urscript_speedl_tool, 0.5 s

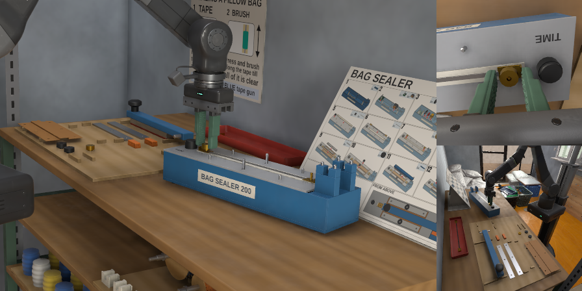R -11 362 1518, 0 100 0, -70 0 72, 28. Base. Camera 461, 1 24 97, 100 -4 0

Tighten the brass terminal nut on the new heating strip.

speedl(in_tool([0.000, 0.001, 0.000, 0.00, 0.00, -2.12]), a=5)
rq_move(189)
set_base([0.000, 0.000, 0.000])
